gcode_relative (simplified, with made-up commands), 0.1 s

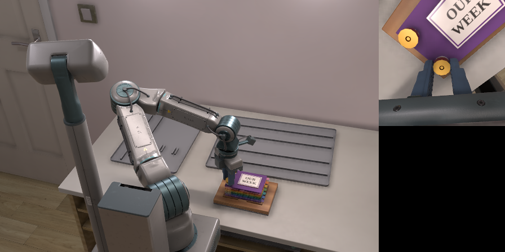R 349 -111 91, 1 1 -100, -70 -72 -1, 22. Base. Camera -899 -452 1285, 75 28 -59, 31 -95 -6

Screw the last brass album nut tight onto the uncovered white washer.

G91 G1 X0.1 Y0.0 Z1.4 A0.0 B0.0 C-0.1 S9.1
